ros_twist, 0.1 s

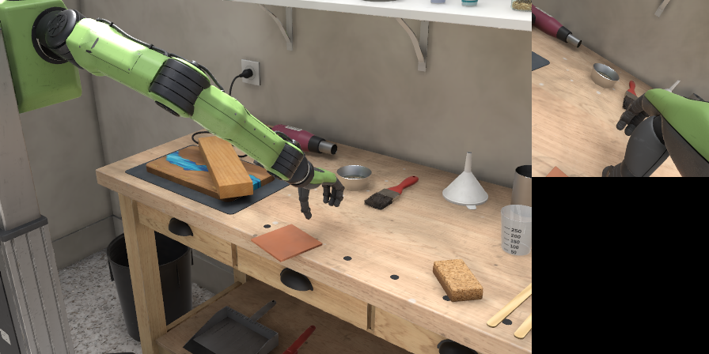R 400 -567 61, 19 5 -98, 98 -8 18, 54, tips 15 12 124, 21 82 125, 4 82 125, -12 82 122. Camera -652 -1380 739, 67 62 -41, 67 -74 -4

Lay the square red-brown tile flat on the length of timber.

twist: {linear: {x: -0.072, y: -0.014, z: 0.000}, angular: {x: 0.19, y: -0.09, z: 0.49}}
gripper: {position: 0.054}
thumb: {thumb_x: 0.000, thumb_y: 0.000, thumb_z: 0.000}
index: {index_x: 0.000, index_y: 0.000, index_z: 0.000}
middle: {middle_x: 0.000, middle_y: 0.000, middle_z: 0.000}
ring: {ring_x: 0.000, ring_y: 0.000, ring_z: 0.000}
